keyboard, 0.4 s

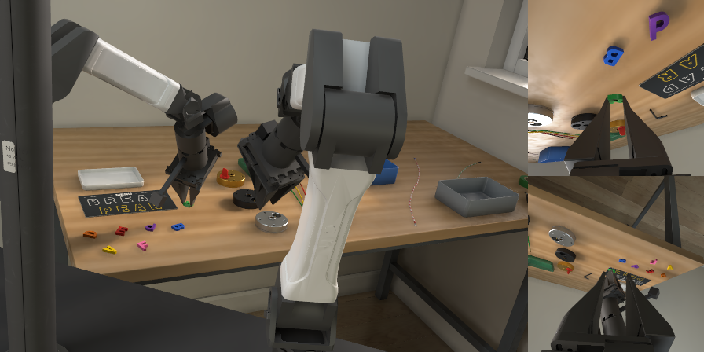R 63 428 881, -31 80 51, -76 12 -64, 26. L -89 545 1080, 8 85 52, -95 -8 29, 17. Camera 601, 5 40 92, 99 -13 0

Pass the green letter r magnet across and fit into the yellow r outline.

R> a18 f3 w15 i2 q5 L> a2 r9 s8 k5 e16 x1
